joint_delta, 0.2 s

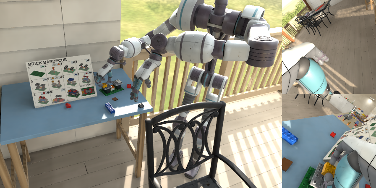R joints -24 40 28 116 35 -55 20, 413 -603 842, 5 -2 -100, 95 -32 5, 14, tips 25 34 133, 26 80 136, 9 56 79. L joints 106 18 -99 102 -124 80 -90, 682 -127 1126, 0 0 -100, -100 0 0, 119, tips 21 13 152, 30 -130 154, 6 -130 154. Torso joints 553. Base. Camera 1585 393 1803, -72 -42 -56, -54 84 7

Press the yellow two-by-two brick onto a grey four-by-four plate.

R506504490491499496500487t501512494i503485494m500500500 L500499500499500500500500 B500500500
